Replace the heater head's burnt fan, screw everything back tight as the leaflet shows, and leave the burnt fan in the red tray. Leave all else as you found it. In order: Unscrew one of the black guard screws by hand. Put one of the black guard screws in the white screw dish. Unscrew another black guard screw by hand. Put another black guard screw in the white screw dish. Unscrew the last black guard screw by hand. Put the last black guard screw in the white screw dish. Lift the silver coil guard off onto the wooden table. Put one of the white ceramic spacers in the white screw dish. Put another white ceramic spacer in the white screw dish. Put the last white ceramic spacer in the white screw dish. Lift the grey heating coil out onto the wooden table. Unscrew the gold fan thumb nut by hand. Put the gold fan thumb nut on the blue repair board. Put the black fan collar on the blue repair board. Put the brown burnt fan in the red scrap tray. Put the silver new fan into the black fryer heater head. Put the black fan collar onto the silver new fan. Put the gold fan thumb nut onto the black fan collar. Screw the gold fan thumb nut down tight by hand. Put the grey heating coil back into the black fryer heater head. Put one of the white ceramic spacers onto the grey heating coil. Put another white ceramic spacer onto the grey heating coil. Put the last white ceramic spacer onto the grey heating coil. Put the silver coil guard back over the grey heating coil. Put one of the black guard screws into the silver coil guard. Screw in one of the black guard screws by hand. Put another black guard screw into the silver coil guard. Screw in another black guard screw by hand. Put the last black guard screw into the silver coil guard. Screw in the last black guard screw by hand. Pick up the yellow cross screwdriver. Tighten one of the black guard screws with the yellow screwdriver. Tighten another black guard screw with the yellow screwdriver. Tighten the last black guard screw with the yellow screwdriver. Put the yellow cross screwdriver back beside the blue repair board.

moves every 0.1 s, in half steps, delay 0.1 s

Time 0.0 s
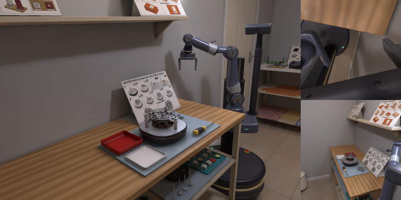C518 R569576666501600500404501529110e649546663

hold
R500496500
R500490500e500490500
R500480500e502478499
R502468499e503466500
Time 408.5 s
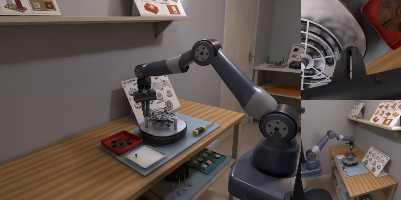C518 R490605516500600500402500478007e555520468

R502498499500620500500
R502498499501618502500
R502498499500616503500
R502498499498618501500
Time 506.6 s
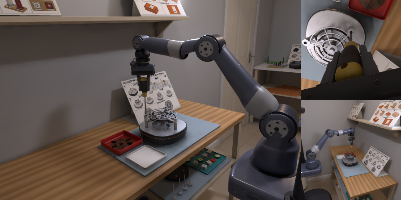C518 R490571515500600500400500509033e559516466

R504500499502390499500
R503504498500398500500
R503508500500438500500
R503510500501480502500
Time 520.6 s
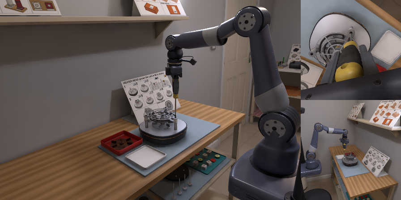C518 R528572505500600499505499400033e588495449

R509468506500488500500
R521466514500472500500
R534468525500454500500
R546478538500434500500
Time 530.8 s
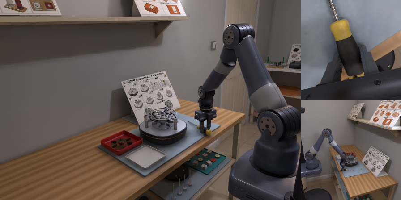C518 R570636522500600500592500540033e589508478

R497478500500514500500
R494478499501528502500
R490484497501540502500
R488490497500550500500
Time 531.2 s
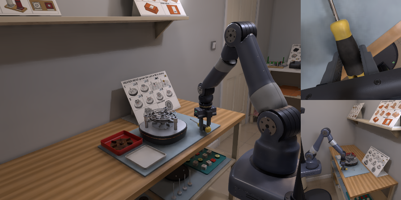C518 R569632522500600500596500528033e590506475

R484496499500558500500
R486498498500562500500
R485498496501564502500
R485498496501564502500
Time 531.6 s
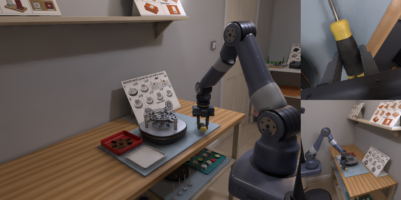C518 R566631521501600500599499486033e588506474

R486500498501564502500
R487502500498556501500
R489506498498548501500
R492510499500536500500
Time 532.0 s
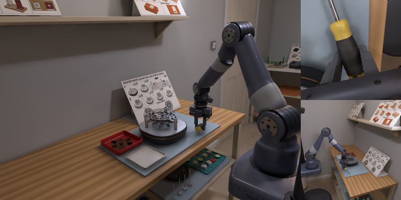C518 R563631521500600500582500443033e587506474

R496512498503524500500
R499512498501512502500
R500508497500504500500
R500504500
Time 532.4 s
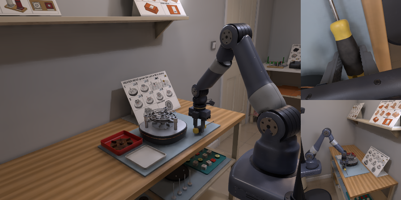C518 R561634521500600500569500427033e585508476

hold
hold
hold
R502500499
R503502498
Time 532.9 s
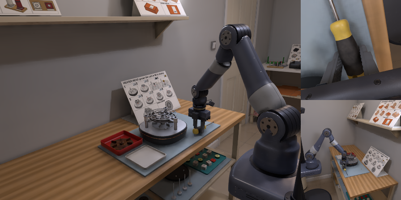C518 R561635521500600500569500427033e585508476

R503504498
R502506499
R500506500
R500506500
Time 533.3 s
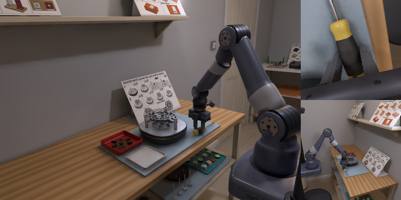C518 R561636521500600500569500427033e585509477

R502504499
R502498499
hold
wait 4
R500500500500500500515
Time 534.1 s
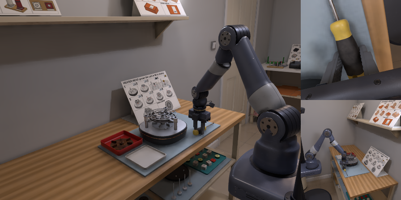C518 R561637521500600500569500427033e584509477

hold
hold
R502498499
hold
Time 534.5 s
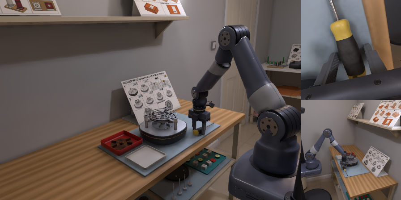C518 R561637521500600500569500427048e584509477

hold
R502492499
R502486499
R502476499
R502464499
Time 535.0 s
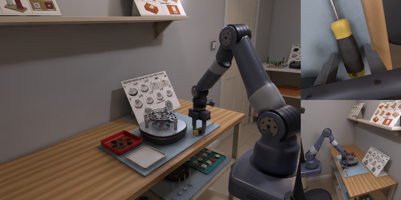C518 R561635521500600500569500427048e585508476

R502450499
R503438498500500500532
R507428492
R514426485
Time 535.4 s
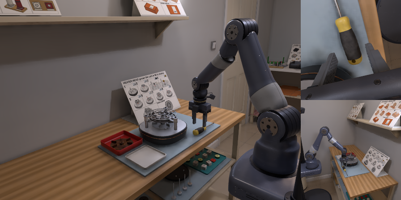C518 R562623520500600500569500427057e588503470

R524424475
R533424468
R542428459
R545434454
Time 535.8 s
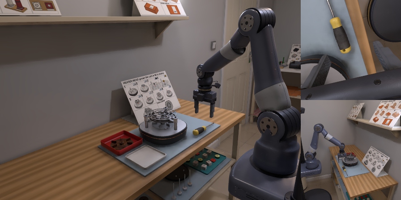C518 R567606515500600500569500427080e596496457

R543442458
R535454466
R525466476
R515480484
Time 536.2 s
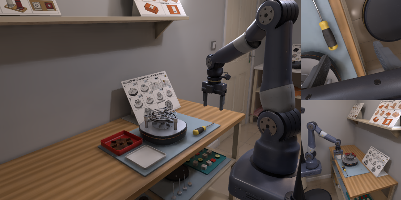C518 R576594506500600501569500427080e604491442

R508490491
hold
hold
hold
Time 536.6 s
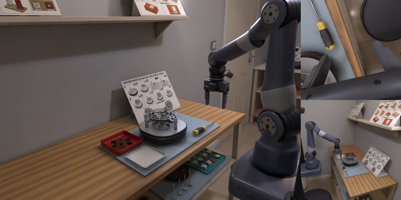C518 R577593505500600500569500427080e606490438

hold
hold
hold
hold
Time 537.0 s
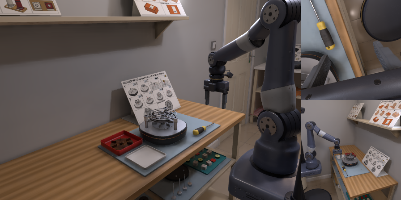C518 R577593505500600500569500427080e606490438

hold
hold
hold
hold
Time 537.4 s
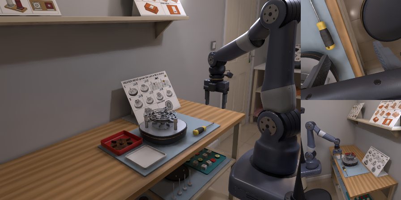C518 R577593505500600500569500427080e606490438

done
